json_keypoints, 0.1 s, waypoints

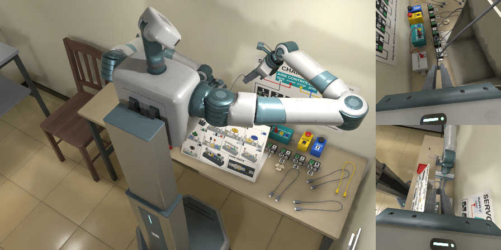R 441 -175 455, 0 60 -80, 100 0 0, 14. L 478 -68 144, -2 -57 -82, -100 5 -1, 14. Base. Camera -663 -660 1528, 52 40 -75, 53 -84 -8
{"right": {"points": [441.4, -247.6, 550.6, 424.4, -175.3, 454.9, 458.1, -175.3, 454.8]}, "left": {"points": [480.5, 0.9, 242.0, 461.1, -67.2, 143.8, 494.9, -68.8, 144.0]}, "base": [0.0, 0.0, 0.000]}

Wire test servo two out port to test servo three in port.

{"right": {"points": [439.4, -362.1, 515.4, 428.8, -283.4, 424.9, 449.0, -283.4, 424.8]}, "left": {"points": [500.2, -79.9, 240.0, 485.4, -150.9, 143.8, 505.7, -152.3, 143.9]}, "base": [0.2, -0.8, 0.000]}
